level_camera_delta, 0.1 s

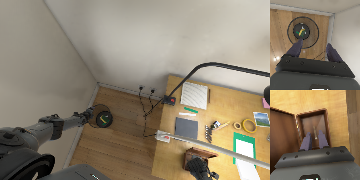R 365 872 -143, 36 93 -10, -26 0 -97, 26. L -391 1118 220, -8 92 38, 40 -32 86, 81. Base. Camera 1667, 0 93 36, 100 0 0

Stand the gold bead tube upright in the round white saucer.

R500502500500500500500 L499500500500500500503 B500500500
